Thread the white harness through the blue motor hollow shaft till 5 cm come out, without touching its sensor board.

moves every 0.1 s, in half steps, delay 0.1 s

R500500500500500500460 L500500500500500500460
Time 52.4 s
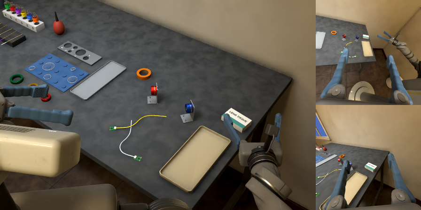C545 R565690429505515599600495495124e575700285 L446645397575550544558482420124e327657379

R494504509496500501460 L503510507498500500460
R486508522491502502460 L506524513496498501460
R467516544481502502460 L511546529494496501460
R448524565473504505460 L514570544489492502460
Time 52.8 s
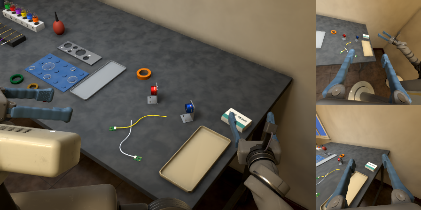C545 R564690431506518598600496495076e576700286 L446647398575550543558482421084e327658379

R429530580464504505460 L517590556487490502460
R416536585460506506460e575444688 L518604565484490501460
R418534575460506504479e569420685 L517600560485490501460
R431530560467506504500 L512584551487492502460
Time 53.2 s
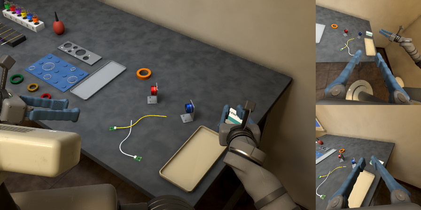C545 R551696445507538592600499493014e588694316 L449663408572555543563475426031e330668380

R444524544473504503500 L510566541492494500469
R450522535477502504500 L509556535492494500500
R455522532477502504500e519406602 L507554534492494500500
R458522528479504504500e500452592 L508552532492494500500
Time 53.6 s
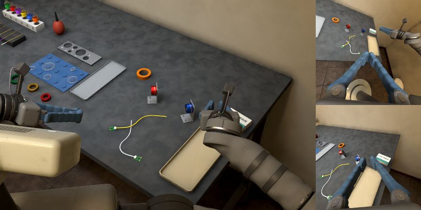C545 R543700451508549587600499492014e593683332 L451672414571557542565472429000e331673379

R460520525479504504500 L508550530494494501500
R455520524479504502500 L508548530494496501500
R450520525479502502500 L508548530494496501500
R437526528477502504500 L509558536492494500500
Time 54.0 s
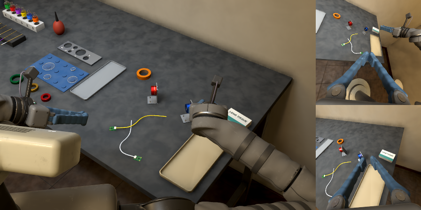C545 R535703456509561579599500489014e589683349 L452681419569559542567469432000e333678379

R417534537470502506500 L513578549487492502500
R396544541462504507500 L517598560485490501500
R380550541458504508500 L521610569484490501500
R373552536456504506500e370540641 L521616569484488501500
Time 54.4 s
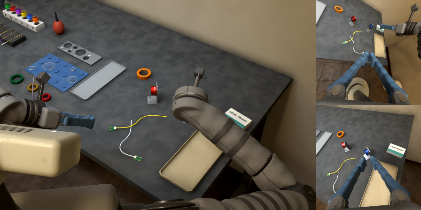C545 R521710462508575566599501487014e574694369 L455695428567563540570465438000e337685379

R370552527456504506500e371522627 L525616570484488501500
R371556521454506505500e373508614 L527618569483488503500
R373558515454506507500e378498600 L531616567483488503500
R378562510456506508500 L534614564483488503500
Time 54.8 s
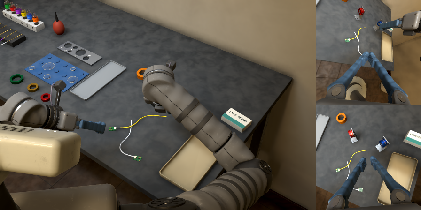C545 R500719466507589545599501483014e554697388 L459713439564567538574460446000e345693380

R385562506458506508500 L537608560484488501500
R396562500462506507500 L539598553485490501500
R411556497466504506500 L538586542487492502500
R430550494475504505500 L537568532492492500500
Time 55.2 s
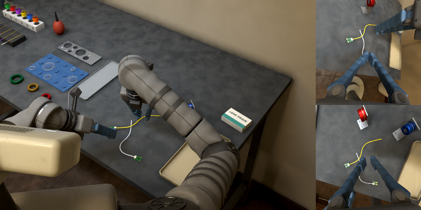C545 R483729466505597524598500480014e538695398 L465730448561571534577456454000e355698382

R450540494485502503500 L530550522
R466530495 L524534515
R480520496 L515520509
L507510505
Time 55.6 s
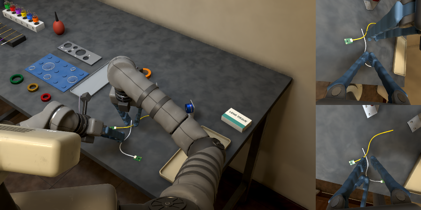C545 R476735465504598517598500479014e531696400 L469737451561572535578455456000e361701383

hold
R498500500 L502500500
hold
hold
R498508491500502500500 L503500496
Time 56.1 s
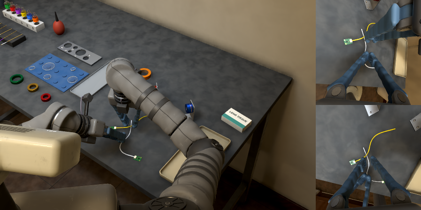C545 R476735465504598517598500479014e531697400 L470737451560572535578455457000e362701383

R495516483500504500500e500516490 L503500495
R494526476500506500500 L505500493
R495530475500506500500 L505500493
R498532481 L505500495
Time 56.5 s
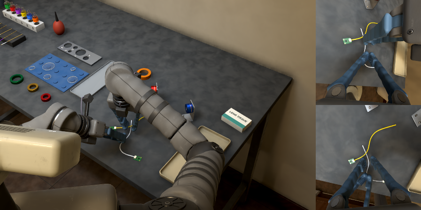C545 R475738463504598517597500477014e531698399 L470737451560572535578455456000e362702382

R498528487 L507502495
R503520495 L507502495
R507510495500502500500 L509502496
R516504493500504500500 L509500496
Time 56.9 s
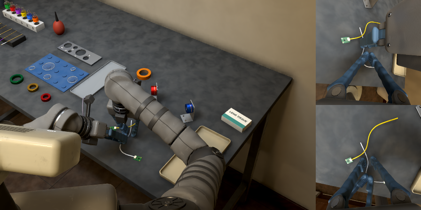C545 R475742461504598517597500476014e532701397 L471737450560572535578455457000e362702382

R520502492500510500500 L511500496
R525500489500514500500 L511500496
R527500489498516500500 L511500498
R529500487498518500500 L511500498
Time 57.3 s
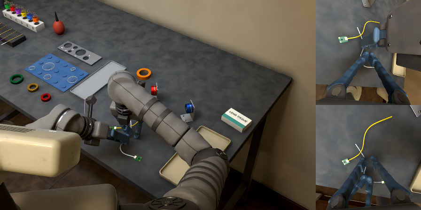C545 R478742459505598517595500470014e535701395 L473737449561572535578455456000e364702383

R529500489500518500500 L511500498
R527500489500516500500 L513500498
R520500490500514500500 L513500498
R513500494 L511500498
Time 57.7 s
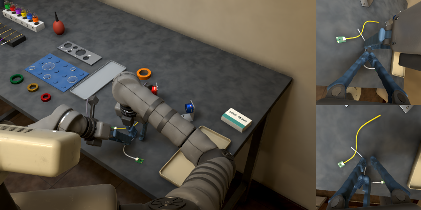C545 R482742457507598516592500462014e538701394 L475737449560572535578455457000e365702383

R509500498
hold
hold
hold
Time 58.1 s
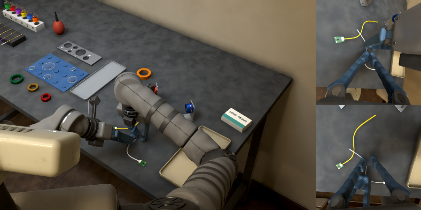C545 R484742457507598516591500459014e540700394 L476737449560572535578455457000e366702383

hold
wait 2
R505500495 L503500495500502500500
R510500490 L510500490
R517502485 L515500485500504500500
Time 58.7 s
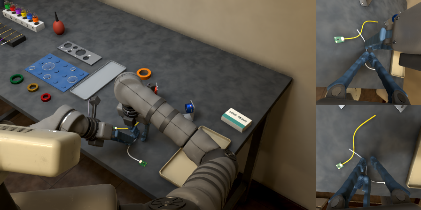C545 R484742457507598516591500459014e541700394 L476737448561572535578455456000e366702383

R520502482 L522500482500506500500
R522502480e524506484 L522500480
R523500478 L525500478500506502500
R522502482 L520500480
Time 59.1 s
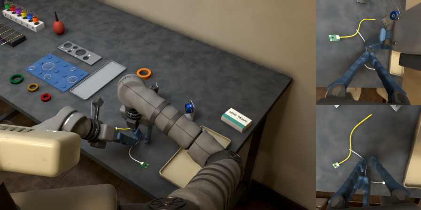C545 R487742454507598516591500459014e544700392 L479737446561572533577455454000e367702383

R519502485 L518500483500504500500
R512502490 L512500490
L507500493
L505500497500502500500
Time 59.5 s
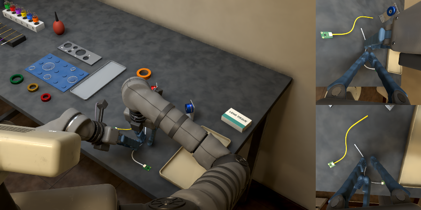C545 R490742452507598516591500459014e547701390 L482737443562572532576455453000e369703384

hold
L500500500
hold
hold
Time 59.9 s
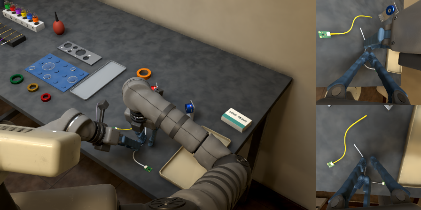C545 R490742451507598516591500459014e547701390 L482737442562572531576455452000e369703384

hold
L503506507
L504512509500500498500
L506518511
R500500500500498500497 L504522509
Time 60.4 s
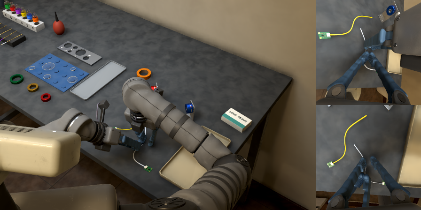C545 R490742451507598516591500459014e547701390 L483738443562572531575455452000e369703384

R495500505500488500497 L503522505500500498500
R490500510500474500497 L502520502
R485502513500464500497 L500516500
R485500513500462500500
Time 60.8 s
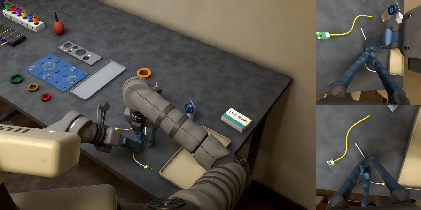C545 R489742452506598516595500469014e546701390 L483740444563571532575454452000e370704383

R490500510500472500500
R493500507
hold
hold
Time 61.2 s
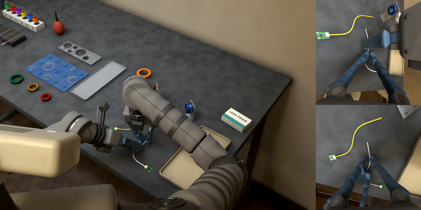C545 R487742454504599517598500481011e545702390 L483740444563571532575454452000e370705383

R500500502
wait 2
R504500501498510502500 L500516500
R506502499494518501500 L500518500
R509502498491526502500e498492508
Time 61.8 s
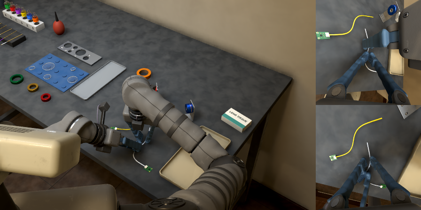C545 R488742454504599516597500477011e545702390 L483740444563570532575454452000e370705383

R507502497491526502500 L500520500
R505500497493520503500
hold
R502502500
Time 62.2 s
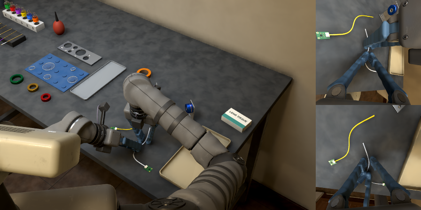C545 R488742453504599511594500466011e545700391 L483741444564570532575454452000e370705383

R502502500500502500500
hold
hold
hold
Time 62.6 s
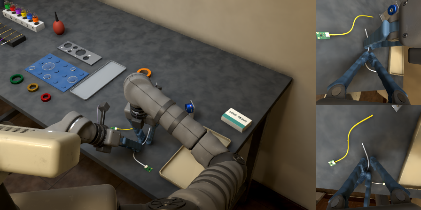C545 R489742453504599511594500465011e545700391 L483741444564570532575454452000e370705383

R500504502498498500500
R500508502496498501489
hold
hold
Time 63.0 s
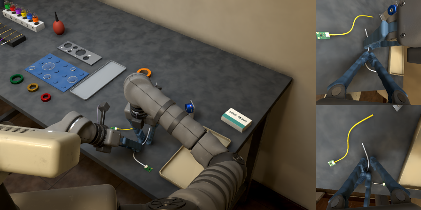C545 R488743453504599510594500466010e545700391 L483741444564570532575454452000e370705383

hold
hold
hold
hold
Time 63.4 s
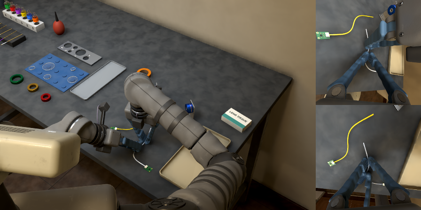C545 R488743453504599510594500466000e544701391 L483741444564570532575454452000e370705383

hold
hold
hold
R504502503
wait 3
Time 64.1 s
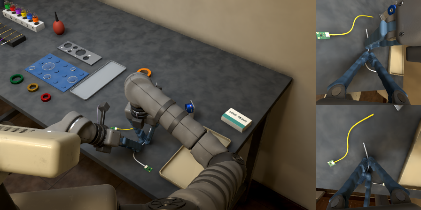C545 R488743453503599510594500466000e544701391 L483741444564570532575454452000e370705383

L500504500
R504500503 L498488500
R503488505 L485466491
R507472507502504500500 L473444480500502502500
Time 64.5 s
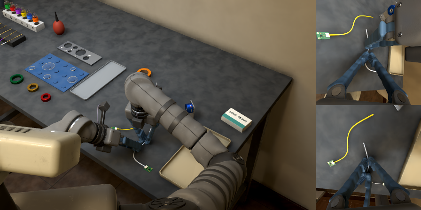C545 R489743453504599509594500465001e545700392 L483739444563571531575455452000e369704383

R504462509507514505500 L468426465500504502500
R506462511514526511500 L473426452497506504540
R509466516518534514500 L482436446497506504500
R511472518520538514500 L489446445497506504500
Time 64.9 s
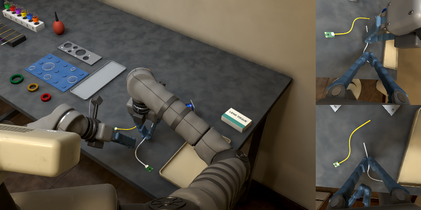C545 R490737455501599515589506456000e548698391 L478728438563572530574455450000e363699385

R513476525520538514500e518512479 L493460454497506504500
R517482528522538514500e515518476 L495468464
R518488530521538516500 L498480477
R520492533521540516500 L498490489
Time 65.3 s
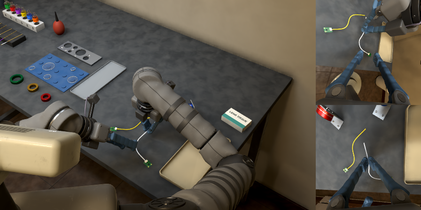C545 R492734459497596526577519439000e551700388 L477722431563573528574456449040e360695386

R520494533521540516500
R520496533522540514500
R520496533522540514500
R520498531522538514500
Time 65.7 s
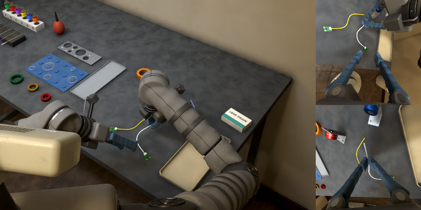C545 R495733464496592538560532427000e552703384 L477722431563573527574456449040e360695386

R522496531521538516500
R522498531521538516500
R524496531521540516500
R525498529520540514500e498524479
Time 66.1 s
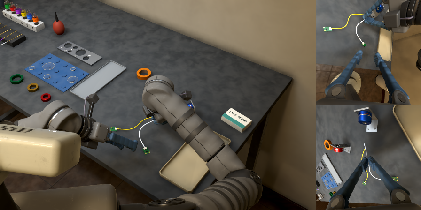C545 R499733470498587549540546420000e554706381 L477722431563573527574456449040e360695386

R527496528522540514500e496524479
R527498526520538514500e496524479
R526498522518530512500
R523498517513522509500
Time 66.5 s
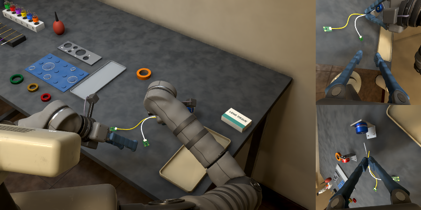C545 R503732474502582558519557420000e553709378 L477722431563573527574456449040e360695386

R518498512
R511500506504506503500
hold
hold
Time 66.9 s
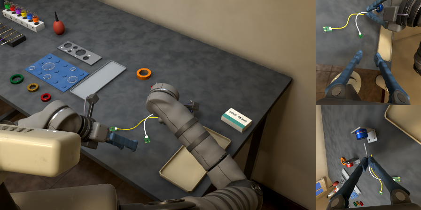C545 R506732475504580560513559421000e554710377 L477722431563573527574456449040e360695386

R502500502
hold
hold
R500500500
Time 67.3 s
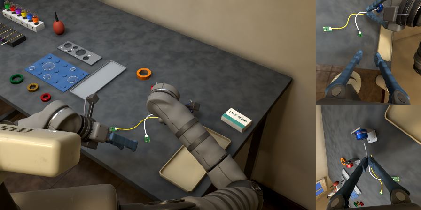C545 R506732476504580560513560421000e554710377 L477722431563573527574456449040e360695386

hold
hold
R498498498
hold
hold
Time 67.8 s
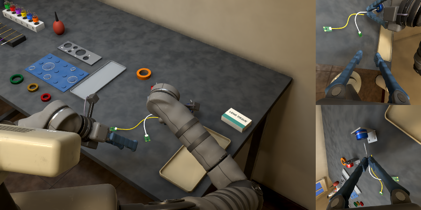C545 R506732475504580560513560421000e554710377 L477722431563573527574456449040e360695386

hold
hold
R506500501500500498500
R509500504501502494500
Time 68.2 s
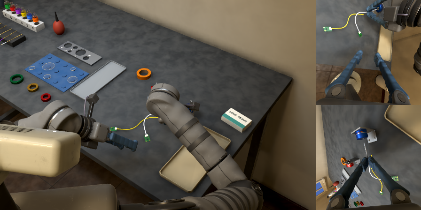C545 R506732475504580560513560421000e554710377 L477722431563573527574456449040e360695386

R513500505
R511500504
hold
hold
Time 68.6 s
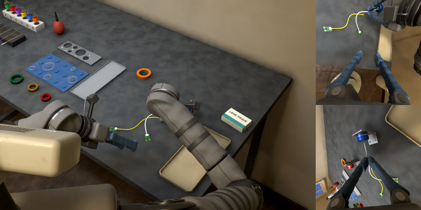C545 R507732476506579561514560421000e554710377 L477722431563573527574456449040e360695386

R502500500
hold
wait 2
R502500500
R506500501
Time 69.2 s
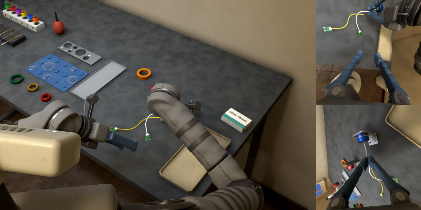C545 R508732476506579561514560421000e554710377 L477722431563573527574456449040e360695386

R508500502
R512500502
R516500503
R521500506
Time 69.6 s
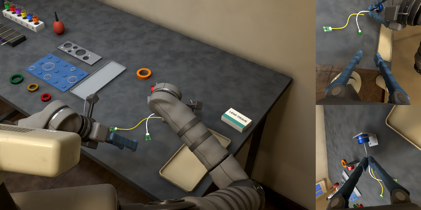C545 R509732476506579561514560421000e555709376 L477722431563573527574456449040e360695386

R525500507500502500500
R527500507
R525500507
R527500507500500498500
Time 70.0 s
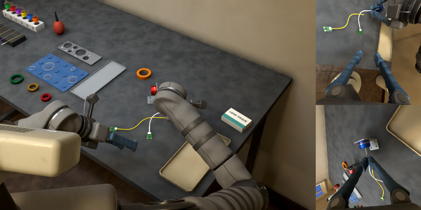C545 R514732477507579561513560421000e557708375 L477722431563573527574456449040e360695386

R525500507501498496500
R525502507501498494500
R517502505
hold
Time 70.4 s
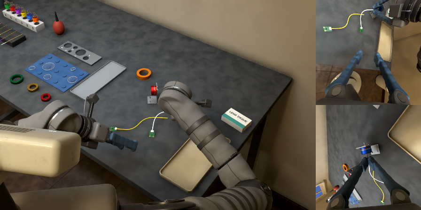C545 R517732479508579561515560421000e559707375 L477722431563573527574456449040e360695386

R506500501500500498500
hold
hold
hold
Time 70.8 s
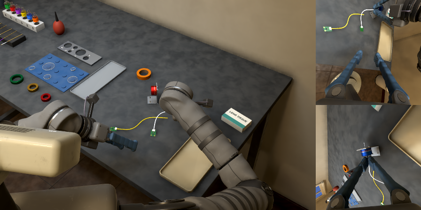C545 R518732479509579561515560421000e559707375 L477722431563573527574456449040e360695386

hold
R500500500500500500524
hold
hold
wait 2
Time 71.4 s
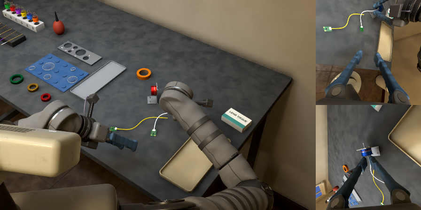C545 R518732479509579561516560421024e559707375 L477722431563573527574456449040e360695386

hold
hold
R494500499
R488500498
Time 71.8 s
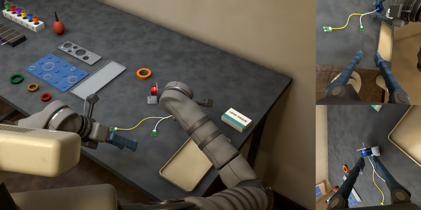C545 R518732479509579561515560421024e559707375 L477722431563573527574456449040e360695386

R487500495
R489500496
hold
hold
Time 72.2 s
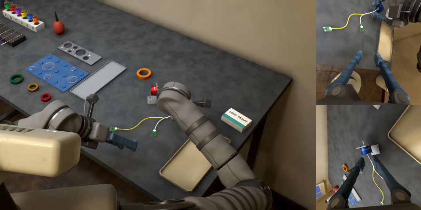C545 R516732478509579561516560421024e559707375 L477722431563573527574456449040e360695386

hold
R496508501488510500500
R491516502474518499500
R485520501462526498500 L500500500
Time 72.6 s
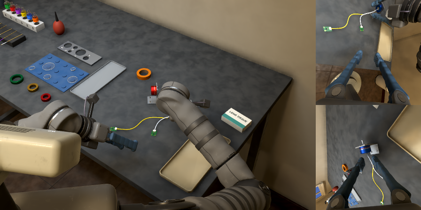C545 R516733478510580559514558419024e558707376 L477722431563573527574456449040e360695386

R485522501458528496500
R484520499458528496500
R484520501458528496489
R482520500458530496500
